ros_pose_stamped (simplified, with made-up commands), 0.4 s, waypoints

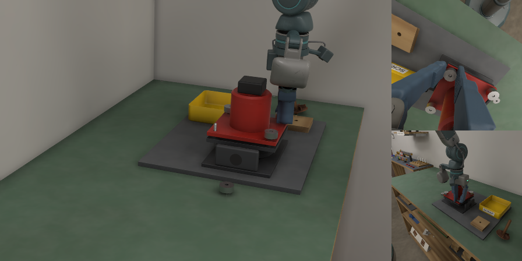R 535 43 87, -1 0 -100, -48 88 0, 24. Camera 40 1086 488, 53 -77 -36, -82 -58 4
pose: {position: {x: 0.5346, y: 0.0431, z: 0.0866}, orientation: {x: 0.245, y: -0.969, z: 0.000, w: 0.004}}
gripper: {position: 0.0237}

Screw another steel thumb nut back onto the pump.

pose: {position: {x: 0.5320, y: 0.0447, z: 0.0860}, orientation: {x: 0.350, y: -0.937, z: -0.002, w: -0.001}}
gripper: {position: 0.0338}
